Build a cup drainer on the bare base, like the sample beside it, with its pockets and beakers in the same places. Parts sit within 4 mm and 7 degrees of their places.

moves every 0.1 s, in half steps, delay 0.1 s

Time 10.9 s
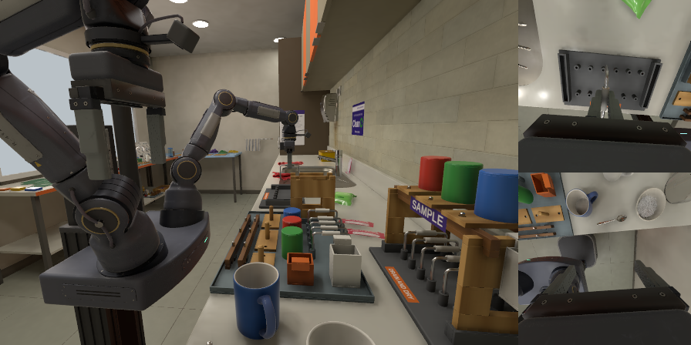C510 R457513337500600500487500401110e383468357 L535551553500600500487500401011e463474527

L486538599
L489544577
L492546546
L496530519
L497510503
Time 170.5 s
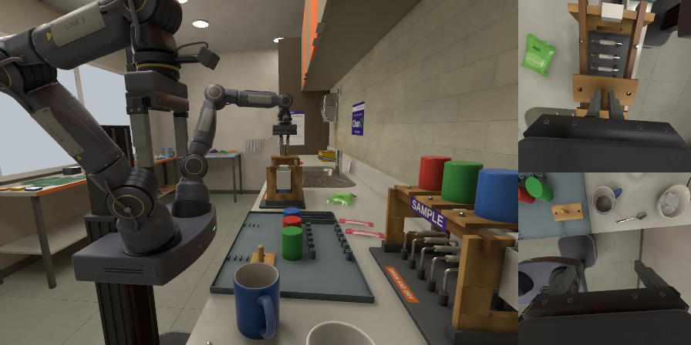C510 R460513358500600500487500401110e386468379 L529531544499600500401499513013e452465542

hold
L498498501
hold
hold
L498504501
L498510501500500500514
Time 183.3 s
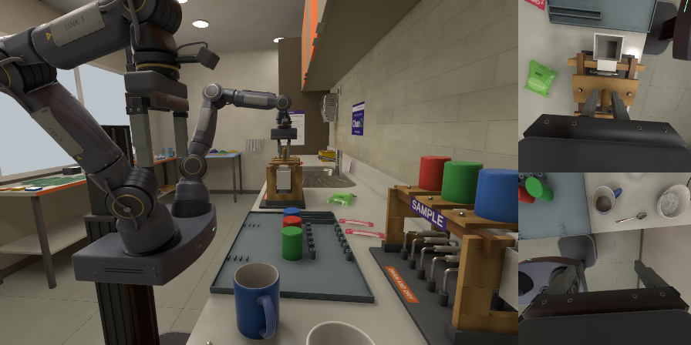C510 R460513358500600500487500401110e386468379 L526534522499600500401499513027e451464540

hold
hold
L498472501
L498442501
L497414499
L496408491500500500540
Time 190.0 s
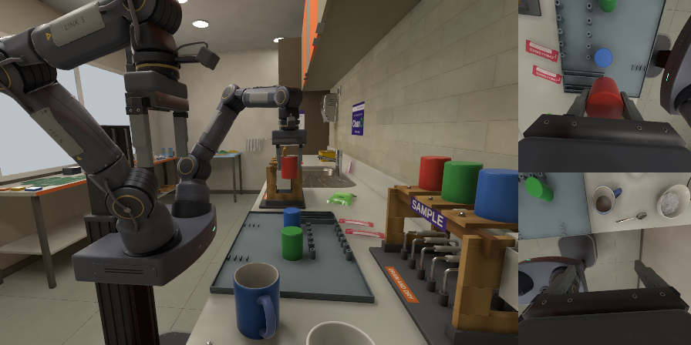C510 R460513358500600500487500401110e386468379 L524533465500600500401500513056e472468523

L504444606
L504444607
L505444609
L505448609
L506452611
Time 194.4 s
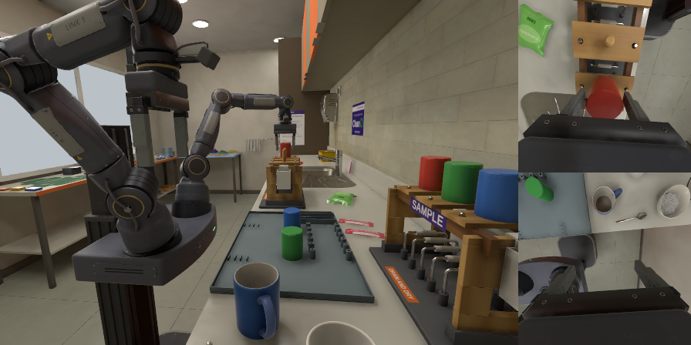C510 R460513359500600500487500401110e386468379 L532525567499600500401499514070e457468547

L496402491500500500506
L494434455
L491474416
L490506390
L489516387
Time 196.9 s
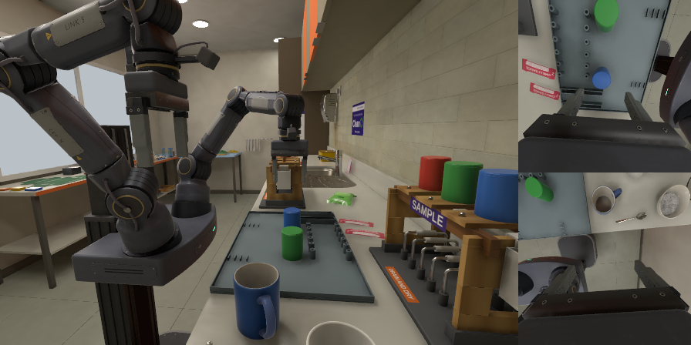C510 R460513358500600500487500401110e386468379 L522546439499600501401499514076e483474505

L491536397
L489536397
L491536397
L491538403499498498500
L494544427
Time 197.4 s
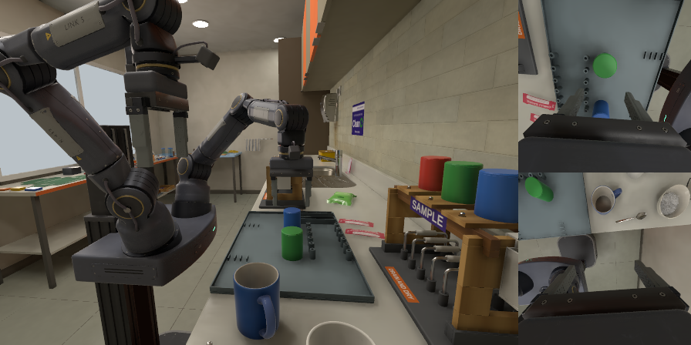C510 R460513358500600500487500401110e386468379 L519556411499600501401499514076e488485482

L494546457
L497530482
hold
hold
hold
hold
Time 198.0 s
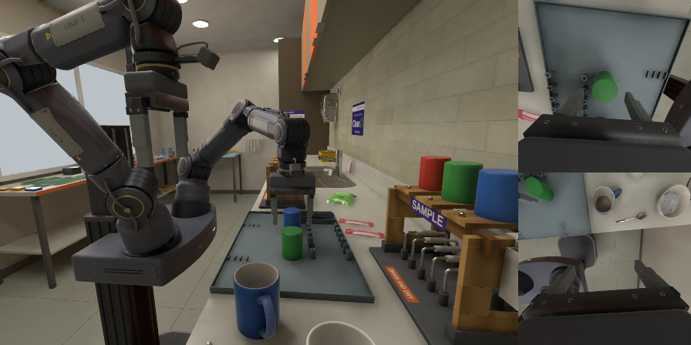C510 R460513358500600500487500401110e386468379 L519562405500600500401500513076e489489476

hold
L498498507
hold
L500498504
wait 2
L499516503
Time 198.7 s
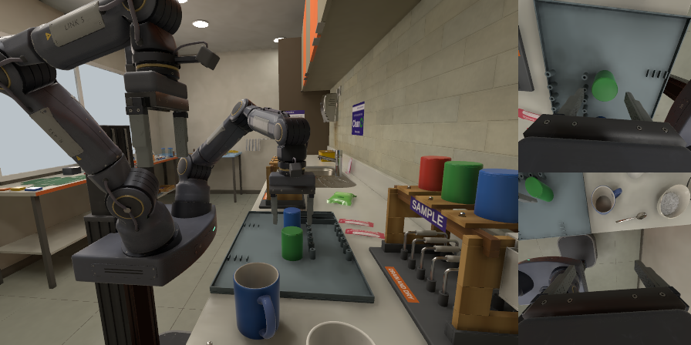C510 R460513358500600500487500401110e386468379 L519562406500600500401500513076e489489477

L499536503e515516501
L499552503e517522500
L499554503
L496552501
L496542501
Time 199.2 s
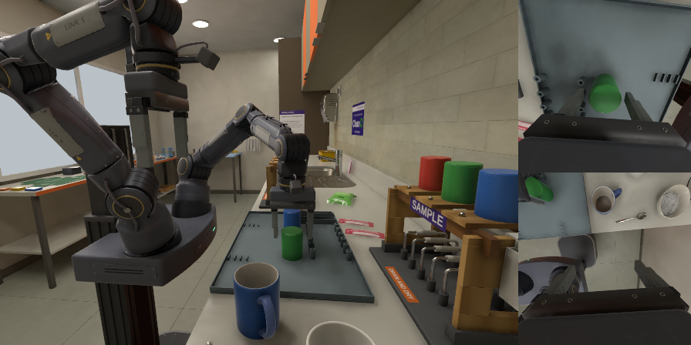C510 R460513358500600500487500401110e386468379 L519574406500600500401500513076e492494476

L499526503
hold
hold
L496496501498502501477
hold
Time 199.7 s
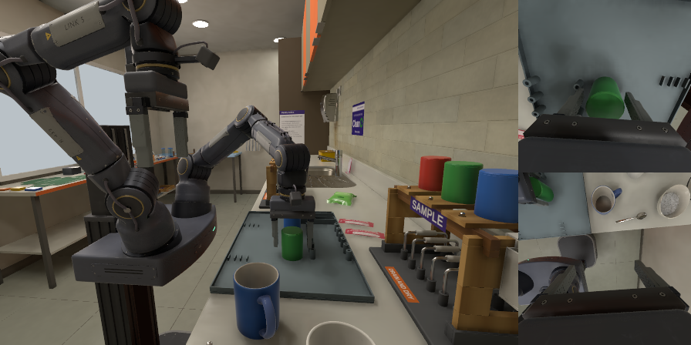C510 R460513358500600500487500401110e386468379 L519578406500600500401500513076e493495475

L499498503500500500500
hold
hold
hold
hold
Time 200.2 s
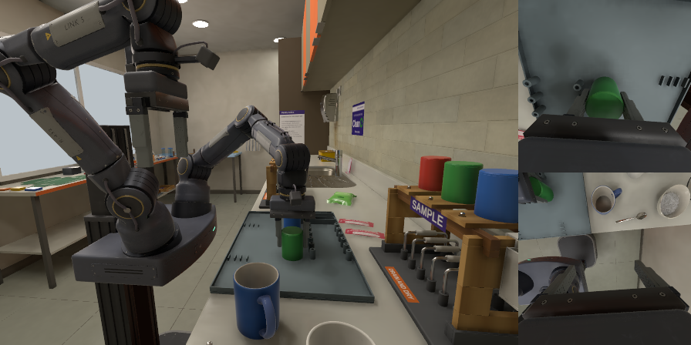C510 R460513358500600500487500401110e386468379 L519578406499600500401499514056e493495476

hold
L499468503
L499436503
L499408503
L498398511
L499406543
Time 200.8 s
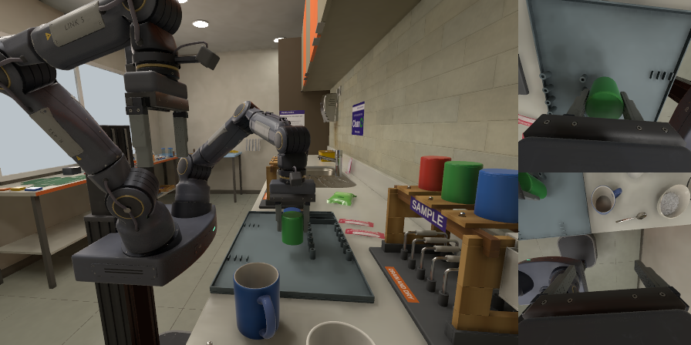C510 R460513358500600500487500401110e386468379 L519564406500600500401500514056e490491477

L503428580
L506444605
L505450609
L504454606
L506452605
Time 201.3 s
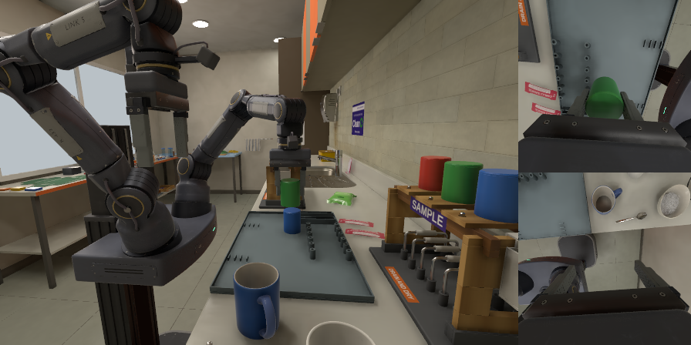C510 R460513358500600500487500401110e386468379 L520547428500600500401500514056e486478495

L504450607
L506450611
L504454607
L504452607
L504452607
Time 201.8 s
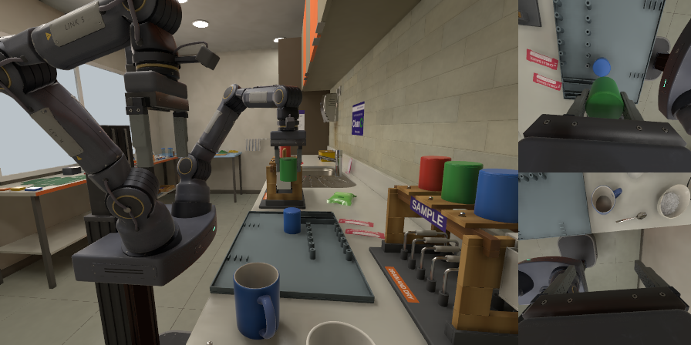C510 R460513358500600500487500401110e386468379 L523534458500600500401500514056e475469519

L505452609
L505452609
L506452607
L506452605
L504454606
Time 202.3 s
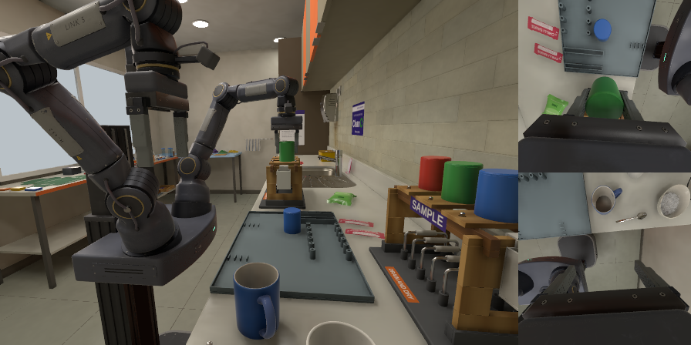C510 R460513358500600500487500401110e386468379 L524523483499600500401499514056e464465530

L504456607
L505460609
L507466613
L505474616
L505482614
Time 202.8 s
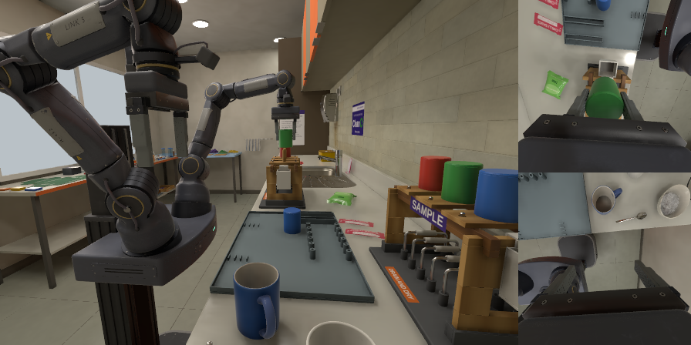C510 R460513358500600500487500401110e386468379 L527512514499600499401499514056e453464538

L506486617
L505490614
L504494612
L502510585
L502526555
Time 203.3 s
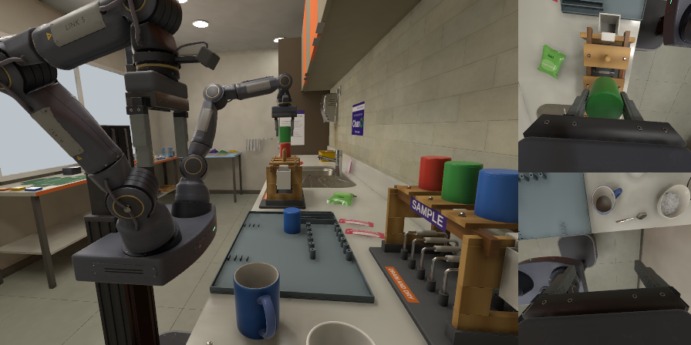C510 R460513358500600500487500401110e386468379 L529510540499600500401499514056e452464541

L501524525
hold
hold
hold
hold
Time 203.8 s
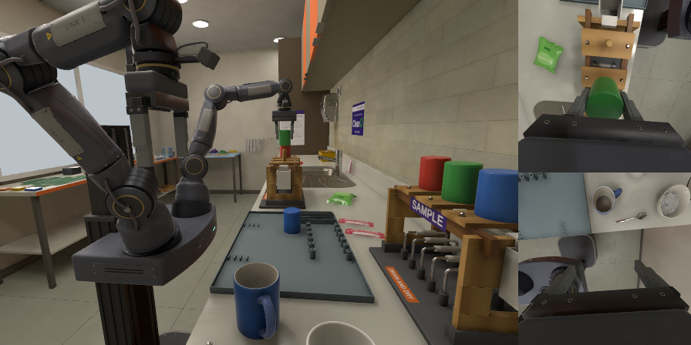C510 R460513358500600500487500401110e386468379 L529514545499600500401499514056e452465542

L497498499
L497498497
hold
hold
hold
L497520499
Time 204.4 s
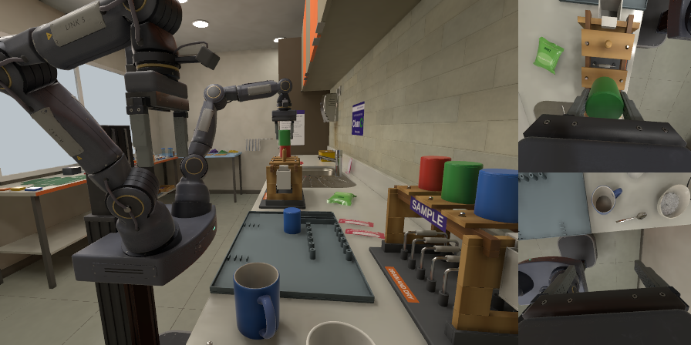C510 R460513358500600500487500401110e386468379 L529514544499600500401499514056e452465542

L497544499
L500562500
L500564500
L498556501
L498538501500500500514
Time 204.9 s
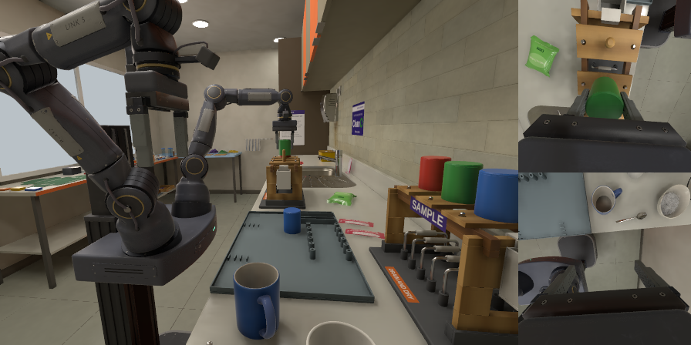C510 R460513358500600500487500401110e386468379 L529528544499600500401499514056e451465542

L498518501
L498506501
hold
hold
hold
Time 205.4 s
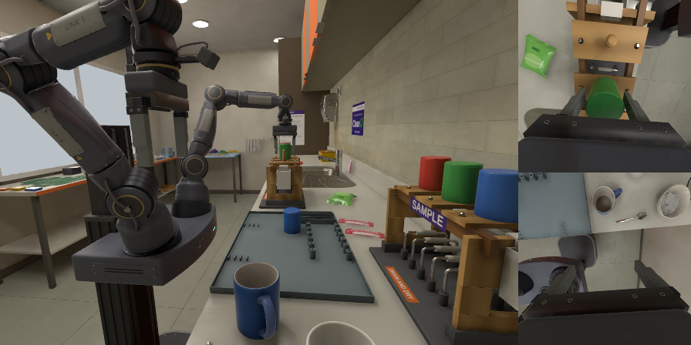C510 R460513358500600500487500401110e386468379 L529531544499600500401499514070e452465543

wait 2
L497468499
L497438499
L497410499
L496404491500500500506
L496436455
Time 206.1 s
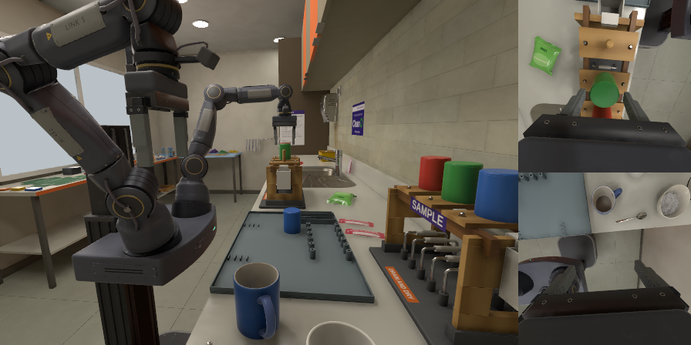C510 R460513358500600500487500401110e386468379 L529515544499600500401499514070e452464542

L496488416
L495518391e502498495
L493528391
L492534394
L494538393
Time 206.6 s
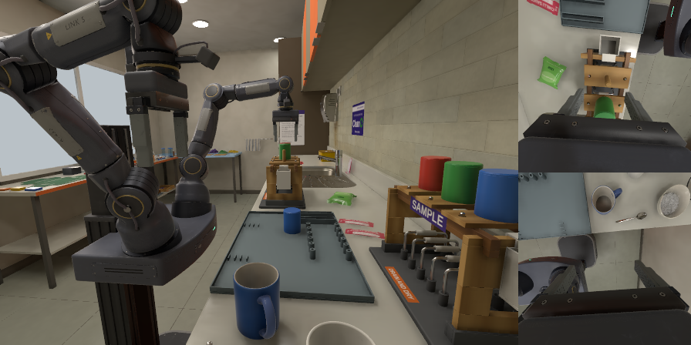C510 R460513358500600500487500401110e386468379 L528517519499600500401499513076e453464540

L493544391
L493546396
L493552398
L495554403
L495556401
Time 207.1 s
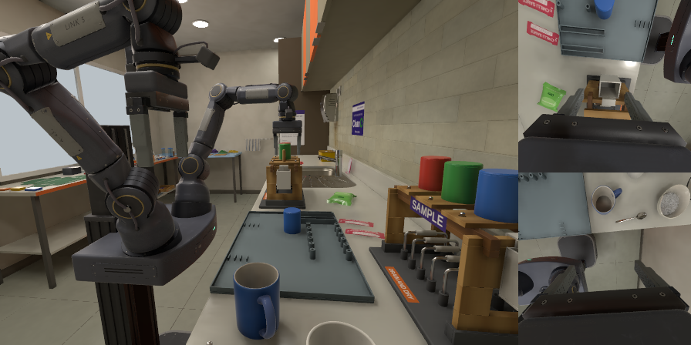C510 R460513358500600500487500401110e386468379 L526530491499600500401499514076e462465534

L493556402
L494556404
L494556404
L495558401
L495556401
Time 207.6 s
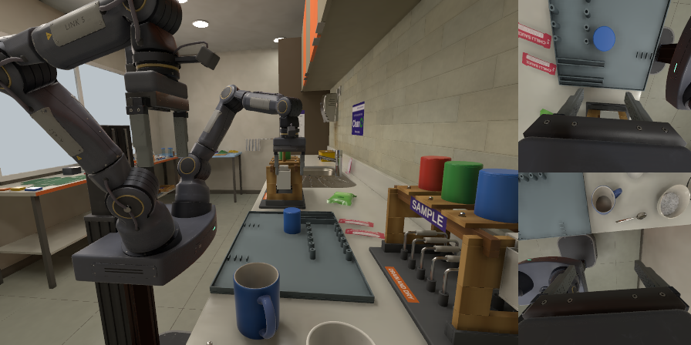C510 R460513358500600500487500401110e386468379 L525545466499600501401499514076e475470523

L495556401
L493556408
L495558431
L496554461
L498534484
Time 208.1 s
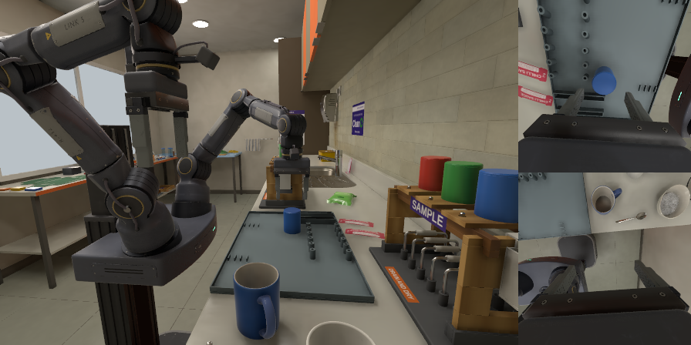C510 R460513358500600500487500401110e386468379 L524561446499600500401499513076e486476509

hold
hold
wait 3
L498498505
hold
hold
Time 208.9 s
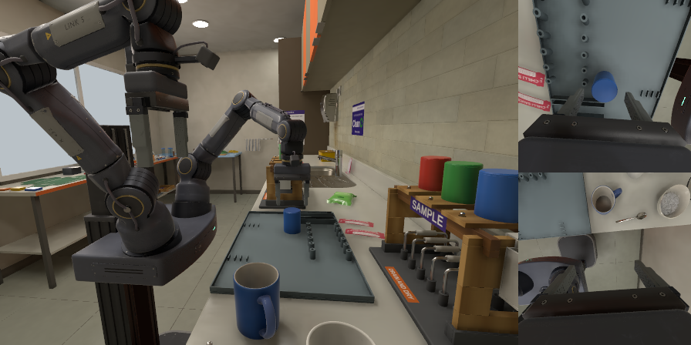C510 R460513358500600500487500401110e386468379 L524562445499600500401499514076e486477509

L499500503
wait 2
L499516503e510510503
L499534503
L499552503
L498556501
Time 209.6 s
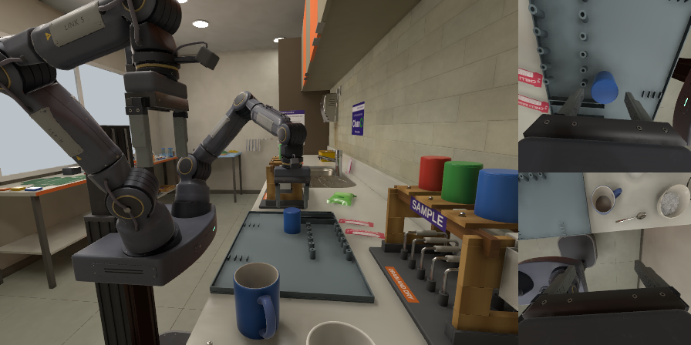C510 R460513358500600500487500401110e386468379 L524567445499600500401499514076e489479508

L498552501
L499542503
L499526503
hold
hold
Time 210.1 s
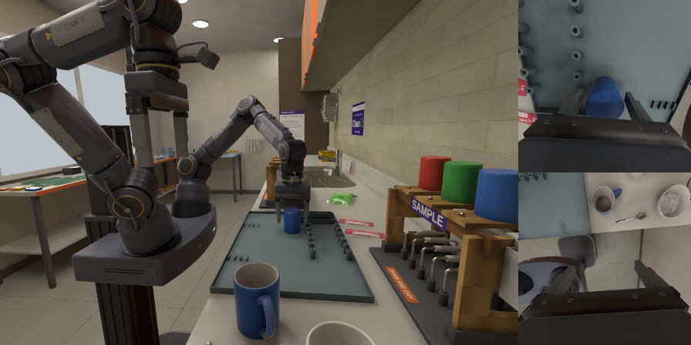C510 R460513358500600500487500401110e386468379 L524578445499600500401499514076e492482506

L498498501499500498477
L498498501
L498498501500500500500
hold
L499498503
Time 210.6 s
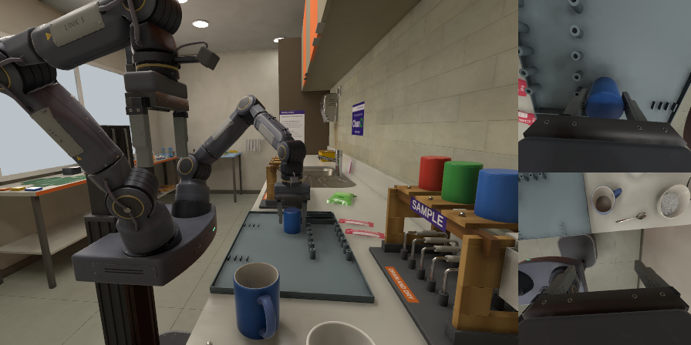C510 R460513358500600500487500401110e386468379 L524578445500600500401500514056e492482506

hold
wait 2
L498472501
L498442501
L498414501
L498402507
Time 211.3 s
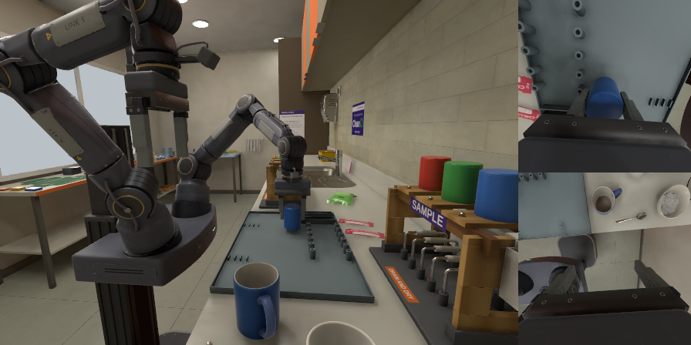C510 R460513358500600500487500401110e386468379 L524570445499600500401499514056e488479508

L499404530
L500414556
L499426577
L499430588
L498436591
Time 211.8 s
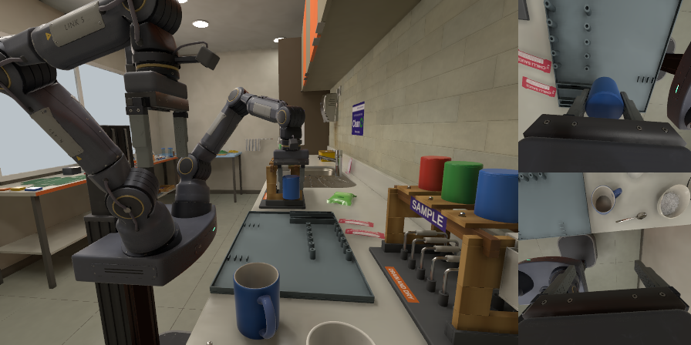C510 R460513358500600500487500401110e386468379 L524549455500600500401500514056e480472517

L499436588
L499436588
L500434590
L500436590
L500436590
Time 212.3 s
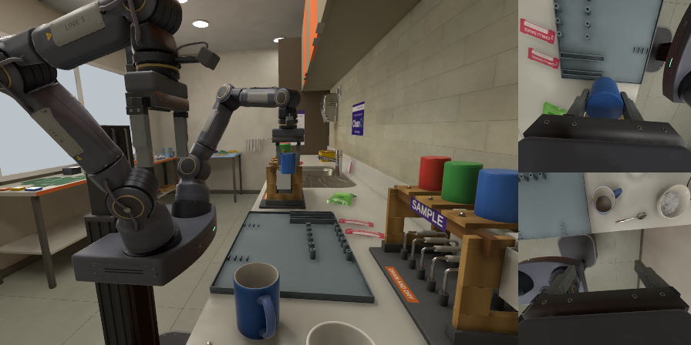C510 R460513358500600500487500401110e386468379 L525531480499600500401500514056e464466532

L500434590
L498436591
L498440591
L499446592
L501458598
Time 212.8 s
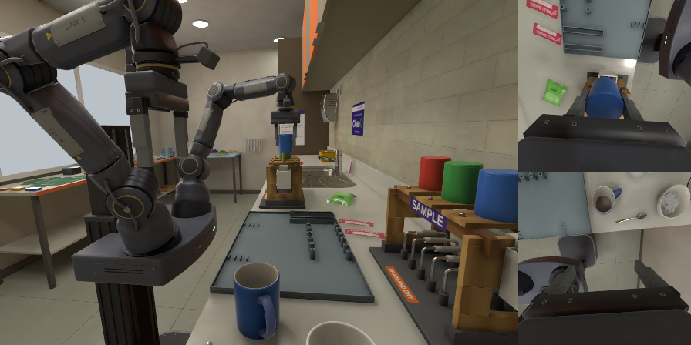C510 R460513358500600500487500401110e386468379 L526515503499600500401499514056e455464537

L501476598
L499502577
L498520550
L498520522
L498508507
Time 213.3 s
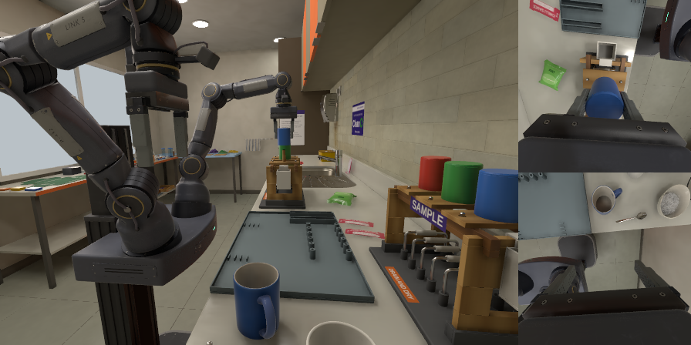C510 R460513358500600500487500401110e386468379 L526513522499600500401499514056e451463539

hold
hold
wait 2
L497500499
hold
L497498499
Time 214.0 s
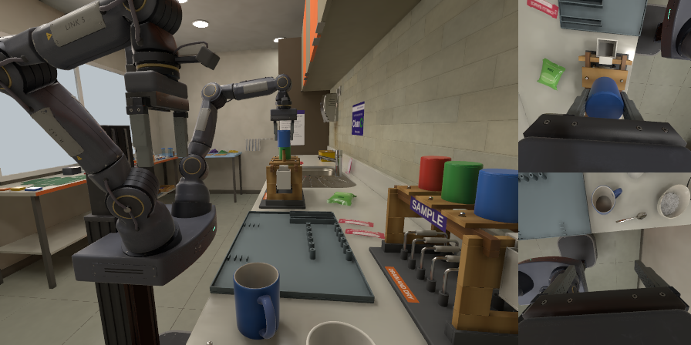C510 R460513358500600500487500401110e386468379 L526514522499600500401499514056e450463540

hold
hold
L498522501
L500544500
L498560501
L498564501
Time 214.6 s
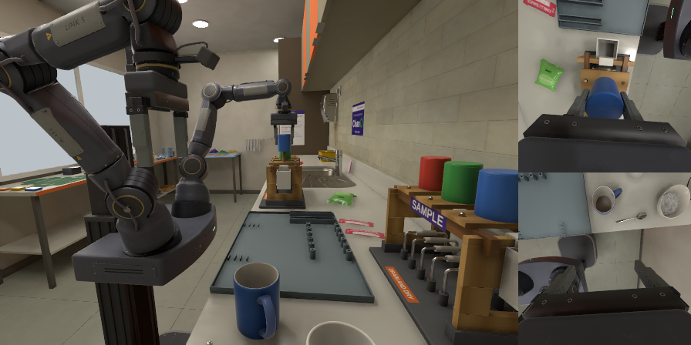C510 R460513358500600500487500401110e386468379 L526522522499600500401499514056e450463540

L498556501
L498538501500500500514
L498518501
hold
hold
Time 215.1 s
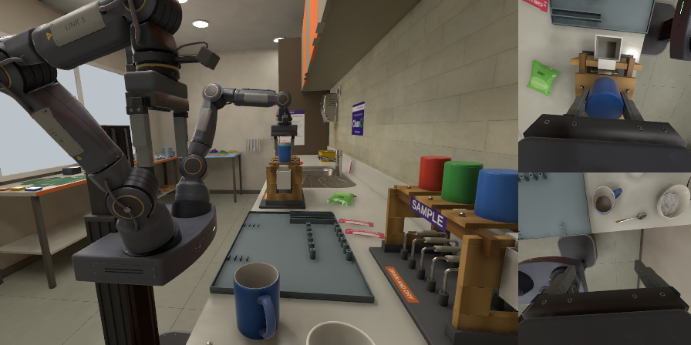C510 R460513358500600500487500401110e386468379 L526531522499600500401499513056e451464540

hold
hold
hold
hold
L498470501
L496440501500500500540
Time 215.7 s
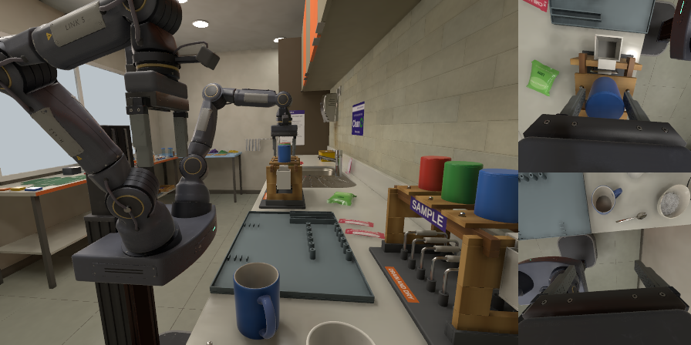C510 R460513358500600500487500401110e386468379 L526531522499600500401499513070e451464540

L492412501
L477406502
L443430507
L408464511
L388484515
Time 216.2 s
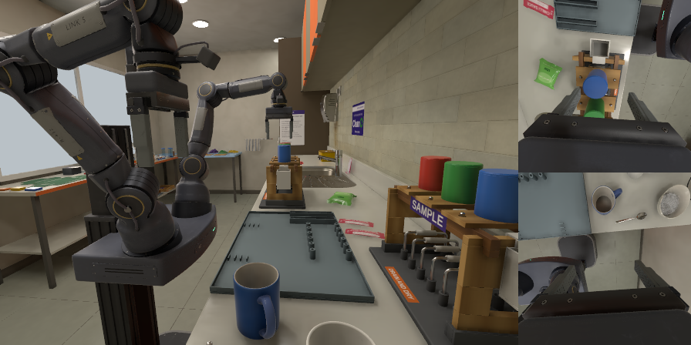C510 R460513358500600500487500401110e386468379 L519512523499600500401499514095e445462539

L386488515
L402492513
L424494509e424500480
L455496506
hold
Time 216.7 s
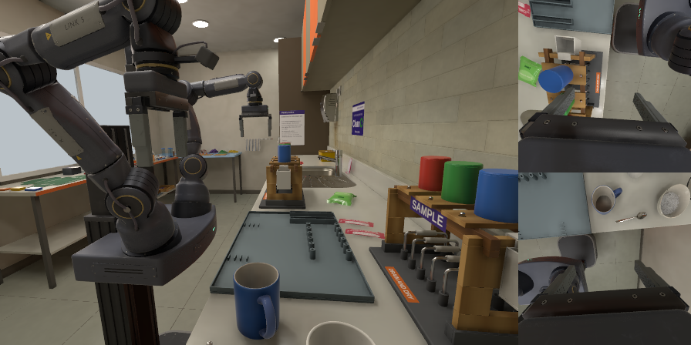C510 R460513358500600500487500401110e386468379 L494509526500600500401500513110e419460536

hold
hold
hold
hold
hold
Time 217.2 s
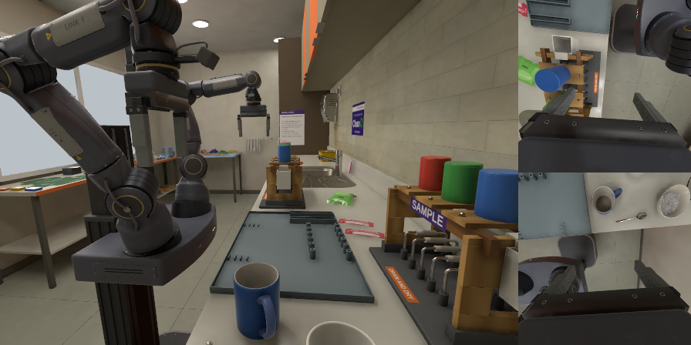C510 R460513358500600500487500401110e386468379 L494509527499600500401499514110e417460535

hold
hold
hold
hold
hold
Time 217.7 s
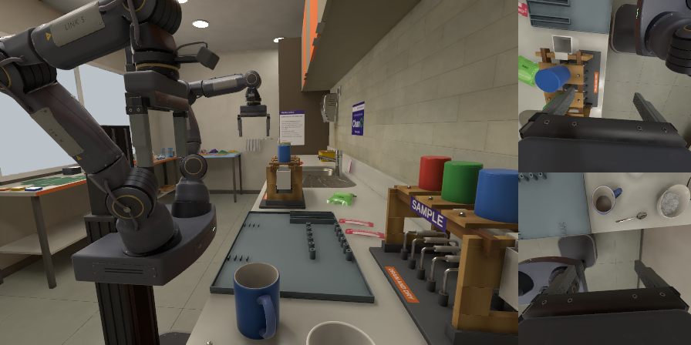C510 R460513358500600500487500401110e386468379 L494509527499600500401499513110e417460536

done
